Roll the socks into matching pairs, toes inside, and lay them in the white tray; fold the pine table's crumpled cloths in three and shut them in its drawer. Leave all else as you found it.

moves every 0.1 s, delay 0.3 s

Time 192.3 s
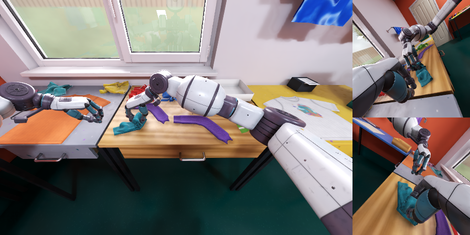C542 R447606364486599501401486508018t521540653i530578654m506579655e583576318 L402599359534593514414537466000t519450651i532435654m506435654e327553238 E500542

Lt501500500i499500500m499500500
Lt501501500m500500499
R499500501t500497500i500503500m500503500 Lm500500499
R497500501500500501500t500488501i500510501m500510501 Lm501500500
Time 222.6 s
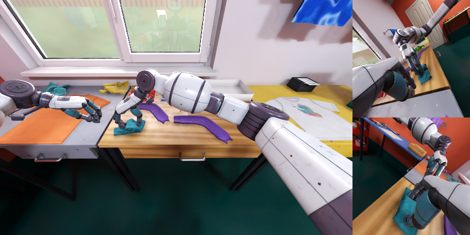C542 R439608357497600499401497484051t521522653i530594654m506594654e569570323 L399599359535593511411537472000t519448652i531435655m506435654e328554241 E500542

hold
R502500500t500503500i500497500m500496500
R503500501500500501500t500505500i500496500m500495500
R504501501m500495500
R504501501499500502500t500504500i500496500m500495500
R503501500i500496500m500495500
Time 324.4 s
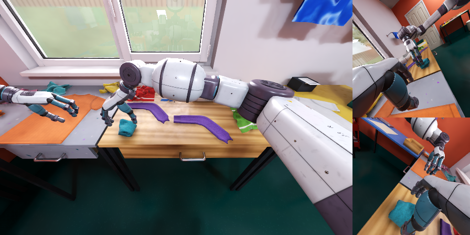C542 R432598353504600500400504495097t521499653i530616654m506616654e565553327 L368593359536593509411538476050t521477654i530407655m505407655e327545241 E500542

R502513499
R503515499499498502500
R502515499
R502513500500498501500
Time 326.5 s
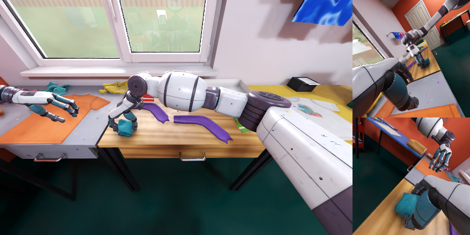C542 R434609353500600500401500489051t521520653i530591655m506592655e567561326 L368593359536593510411538476050t521477654i530407655m505407655e327545241 E500542

Rt500501499i500494499m500496499
Rt500501499i500494499m500496499
R501500500
hold
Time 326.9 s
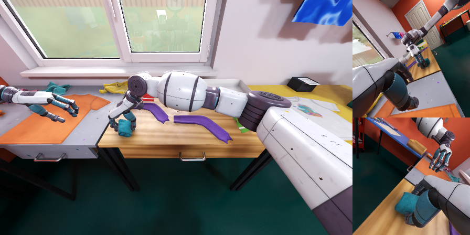C542 R433609353500600500401500489042t521524653i530586655m506587654e567561326 L368593359536593510411538476050t521477654i530407655m505407655e327545241 E500542

R501501500
Rt500502500
R501500500
R501499500i500499500m500499500
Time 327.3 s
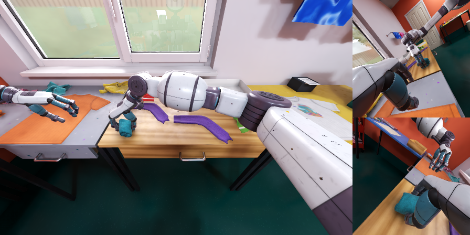C542 R434609353500600500401500489036t521526653i530582654m506584654e568561325 L368593359536593510411538476050t521477654i530407655m505407655e327545241 E500542

hold
R500499500i500498500
R500498500t500502500m500499500
R500498500
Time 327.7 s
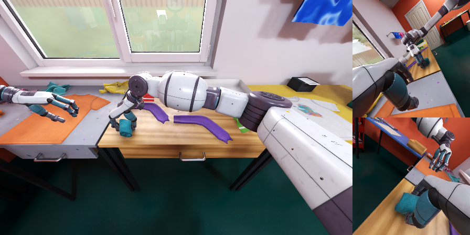C542 R434609353500600500401500489035t521527653i530582654m506583654e568561325 L368593359536593510411538476050t521477654i530407655m505407655e327545241 E500542

R500498500m500498500
R500498500t500502500i500498500
R500497500
R500497500
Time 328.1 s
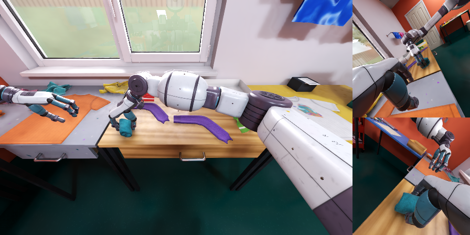C542 R434609353500600500401500489032t521528653i530580654m506582654e568561325 L368593359536593509411538476050t521477654i530407655m505407655e327545241 E500542

R500497500m500499500
R500497500
R500497500
hold
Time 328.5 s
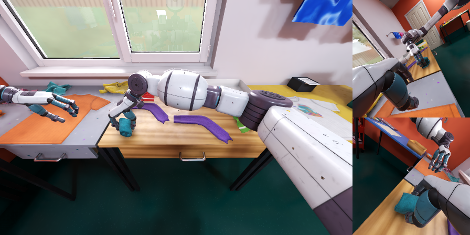C542 R434607353500600500401500489030t521530653i530579654m506581654e568560326 L368593359536593510411538476050t521477654i530407655m505407655e327545241 E500542

R500498500t500500501
hold
R500498500
R500499499i500499500m500498500
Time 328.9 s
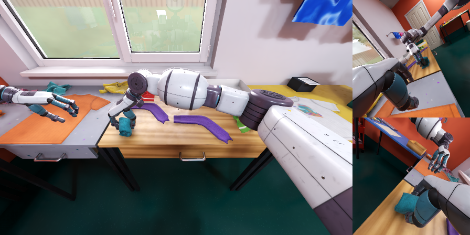C542 R434606353500600500401500489030t521529653i530579654m506580654e568560326 L368593359536593509411538476050t521477654i530407655m505407655e327545241 E500542

Rt500501499
R500499500t500502499
Ri500499500
hold
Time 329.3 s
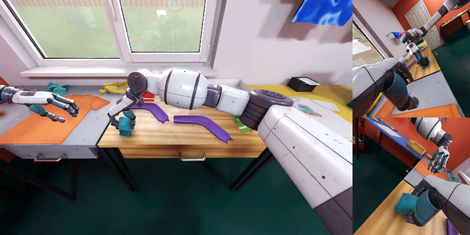C542 R434606353500600500401500489029t521529654i529578654m506579654e568559326 L368593359536593509411538476050t521477654i530407655m505407655e327545241 E500542

hold
R500499500t500503500i500498500m500499500 Lt500503500i500497500m500497500
R500497500 Lt500505500i500495500m500495500
R500494500i500498500
R501492500t500503500i500498500m500498500
R502490501500501500500
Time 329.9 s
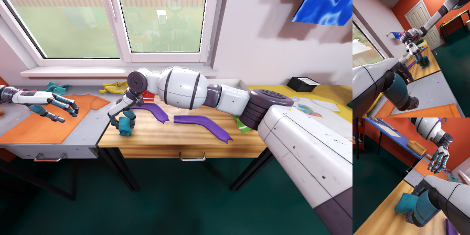C542 R434605353500600500401500489026t521532653i529577654m506578654e568559326 L368593359536593509411538476053t521479654i530406655m505405655e327545241 E500542

R502488502i500498499m500498500
R502486502500501500500m500498500 L500499500
R504485503500502500500i500498500e503489502
R509484506500503500500t500501500e508487501 L500499501
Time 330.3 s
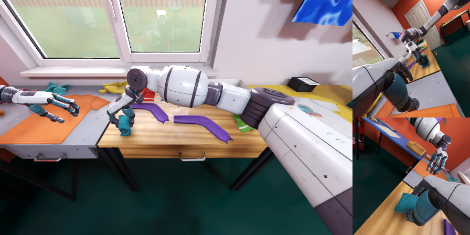C542 R435602353500600500401500490022t522534653i529576654m506576654e568557326 L368593359536593510411538476060t521482654i530402655m505402655e327545241 E500542

R515482511500503500500 L500499501
R521479516500504500500 L501498502500500501500
R527478520500506500500m500499500 L501498502
R532477524499507500500 L502498503500501501500
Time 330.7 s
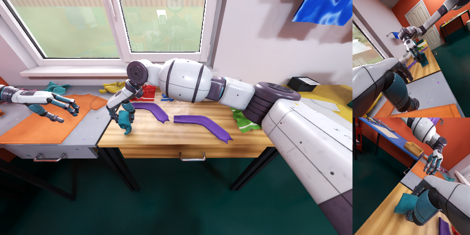C542 R437595355500600500400500493021t521534653i529574654m506575654e572553326 L368592359536593509411538476060t521482654i530402655m505402655e327545241 E500542

R536477527499507500500e523486496 L501498503
R538478529500508499500e525484495 L502498504500501501500
R540480530500508499500e525486494 L502498504500501501500
R540483530500508500500e524491493 L502498504500501501500
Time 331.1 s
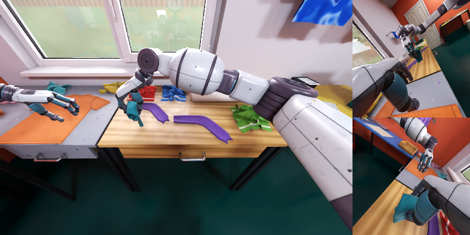C542 R449586364499600499400499501020t521534653i529574654m506575654e581548325 L368592360535593509410536477060t521482654i530402655m505402655e328545242 E500542

R540485532500508500500e521493493 L501498505499501501500
R538491531500508499500e519495493 L502498506499501501500
R536494530500508499500e516495494 L503498507499502502500
R536497531500508500500e516496494 L504498509500502502500
